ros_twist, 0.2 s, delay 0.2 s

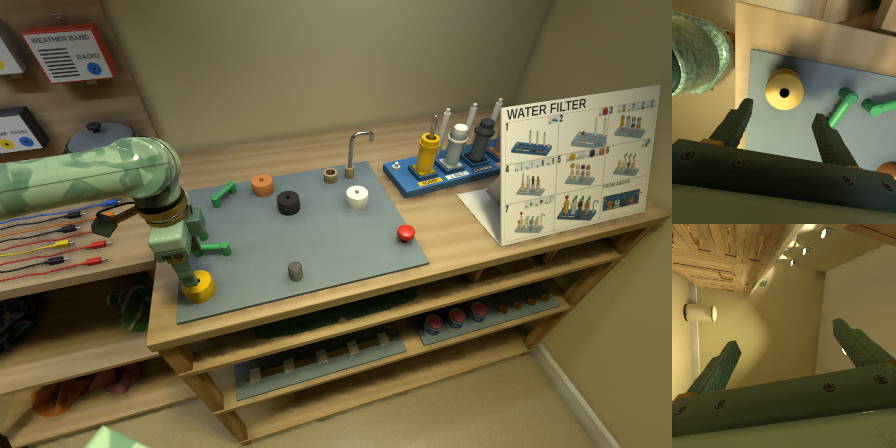R -192 -203 744, -79 54 29, 0 -47 88, 110. L 387 393 960, 0 0 -100, 84 54 1, 71. Base. Camera 125 27 1426, 67 23 -71, 33 -94 0

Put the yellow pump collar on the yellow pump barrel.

right_twist: {linear: {x: 0.000, y: 0.000, z: 0.000}, angular: {x: 0.00, y: 0.00, z: 0.00}}
right_gripper: {position: 0.110}
left_twist: {linear: {x: 0.000, y: 0.000, z: 0.000}, angular: {x: 0.00, y: 0.00, z: 0.00}}
left_gripper: {position: 0.071}
cmd_vel: {linear: {x: -0.003, y: 0.003}, angular: {z: 0.00}}
